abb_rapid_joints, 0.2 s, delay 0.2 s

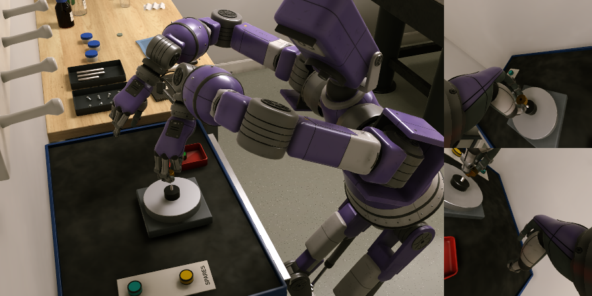R joints 130 67 -91 110 77 -56 3, 563 -245 125, 29 -18 -94, 75 65 10, 35, tips 16 12 124, 15 81 125, 6 43 74, -10 40 66. L joints 143 2 -103 90 89 -104 130, 495 -36 121, 0 0 -100, -66 -75 0, 17, tips 18 -29 124, 23 -64 125, 6 -59 125, -10 -43 56. Torso joints 421. Base. Camera 665 862 888, -25 -75 -61, -95 32 -1
T_ROB_R: MoveAbsJ [129.9,66.6,-91.4,110.5,77.3,-56.2,2.9], vmax, fine, tool0;
T_ROB_R: g_MoveTo 35.0;
T_ROB_R: Set_thumb [15.5,12.1,124.4];
T_ROB_R: Set_index [15.1,80.9,125.2];
T_ROB_R: Set_middle [6.3,43.5,74.0];
T_ROB_R: Set_ring [-9.9,40.5,65.9];
T_ROB_L: MoveAbsJ [143.1,1.9,-102.9,89.7,89.0,-103.9,130.2], vmax, fine, tool0;
T_ROB_L: g_MoveTo 17.4;
T_ROB_L: Set_thumb [17.6,-29.4,124.0];
T_ROB_L: Set_index [23.0,-64.3,125.4];
T_ROB_L: Set_middle [6.0,-59.3,125.1];
T_ROB_L: Set_ring [-10.1,-42.8,55.7];
Set_torso [421.1];
Set_base [0.0,0.0,0.0];

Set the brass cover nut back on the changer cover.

T_ROB_R: g_MoveTo 35.2;
T_ROB_R: Set_thumb [15.7,12.0,124.4];
T_ROB_R: Set_index [15.3,80.6,125.3];
T_ROB_R: Set_middle [6.3,43.5,74.1];
T_ROB_R: Set_ring [-9.9,40.5,65.8];
T_ROB_L: MoveAbsJ [141.8,2.5,-103.6,91.4,87.9,-103.2,131.7], vmax, fine, tool0;
T_ROB_L: g_MoveTo 2.4;
T_ROB_L: Set_thumb [18.6,-43.3,120.0];
T_ROB_L: Set_index [21.7,-51.5,121.2];
T_ROB_L: Set_middle [6.2,-58.9,124.7];
Set_base [-0.1,0.0,0.0];
